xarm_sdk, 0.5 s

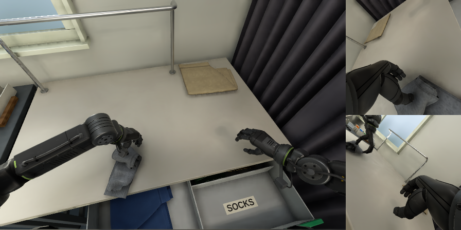R 385 -251 875, 37 29 -88, 69 55 47, 34, tips 13 16 104, 17 63 106, 3 63 105, -10 63 102, -23 64 92. L 392 155 827, -19 15 -97, -77 59 24, 43, tips 12 -13 104, 17 -68 105, 3 -69 106, -10 -69 102, -23 -71 92. Base. Head 0 53. Camera 127 -1 1391, 60 0 -80, 0 -100 0
right.set_servo_cartesian([385.0, -251.0, 874.5, 151.8, -0.1, 128.4])
right.set_gripper_position(363)
right.move_thumb(12.6, 15.6, 104.5)
right.move_index(17.5, 62.5, 105.5)
right.move_middle(3.3, 62.8, 105.1)
right.move_ring(-10.2, 62.9, 102.2)
right.move_little(-22.9, 64.1, 92.1)
left.set_servo_cartesian([392.0, 155.3, 827.2, 166.0, 0.2, -127.3])
left.set_gripper_position(457)
left.move_thumb(12.5, -12.5, 104.3)
left.move_index(17.4, -68.0, 105.4)
left.move_middle(3.2, -69.0, 105.6)
left.move_ring(-10.4, -69.0, 102.3)
left.move_little(-23.3, -70.9, 91.7)
base.move(0.0, 0.0, 0.0)
head.move(-0.1, 52.8)

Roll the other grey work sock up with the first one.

right.set_servo_cartesian([384.8, -251.0, 874.9, 151.7, -0.1, 128.4])
right.set_gripper_position(362)
right.move_thumb(12.8, 15.8, 105.2)
right.move_index(17.4, 62.6, 105.5)
right.move_middle(3.3, 62.5, 105.8)
right.move_ring(-10.2, 63.0, 102.2)
right.move_little(-22.9, 64.0, 92.1)
left.set_servo_cartesian([388.4, 156.3, 798.3, 164.8, 0.1, -127.5])
left.set_gripper_position(487)
left.move_thumb(12.6, -10.1, 104.3)
left.move_index(17.4, -68.0, 105.6)
left.move_middle(3.2, -68.9, 105.8)
left.move_ring(-10.4, -68.8, 102.3)
left.move_little(-23.4, -70.9, 91.7)
